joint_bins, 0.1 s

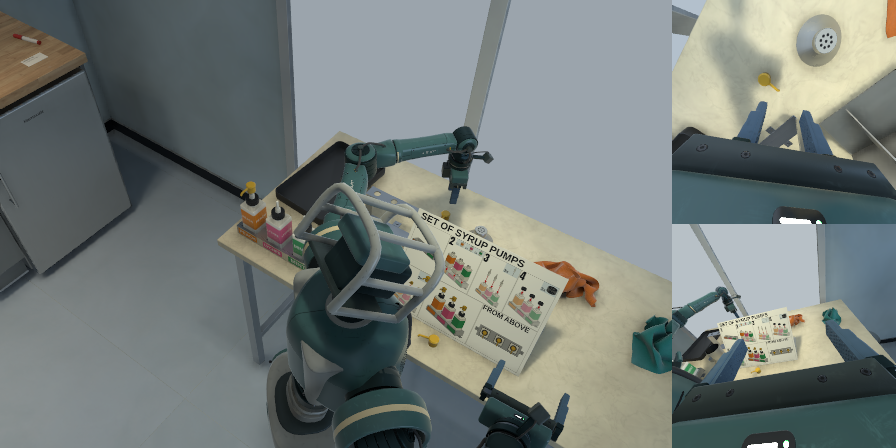R joints 29 56 32 143 -76 78 16, 320 -211 444, 64 73 -23, 75 -67 -3, 110. L joints 89 74 -87 72 -91 92 -15, 457 551 163, 0 1 -100, -23 -97 -1, 47. Torso joints 383. Base. Camera -126 -648 1420, 12 66 -74, 99 -17 1

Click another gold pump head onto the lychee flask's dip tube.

128 128 128 128 128 128 128 255 124 126 127 121 129 123 137 108 128 128 128 128
